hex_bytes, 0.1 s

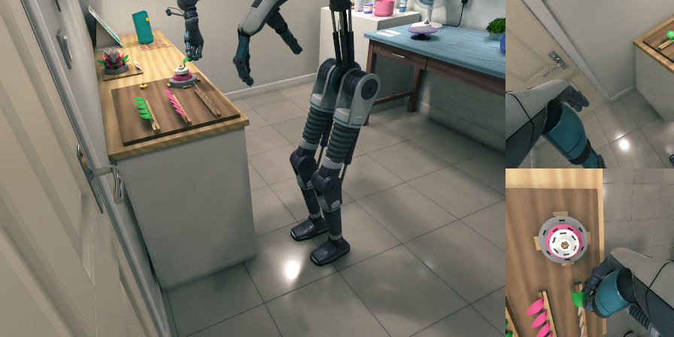R -315 425 1581, -10 51 -86, 35 82 45, 0, tips 22 49 153, 33 69 155, 9 67 155. L 26 249 822, 27 96 12, 87 -29 39, 119, tips 22 14 152, 30 -130 154, 6 -130 154. Base. Camera 1398, -4 56 83, 100 7 0

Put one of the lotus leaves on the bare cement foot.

83388675F84193E8C9FFF800800800800800800800800800800800800800800800000800800800800800800800800800800800800
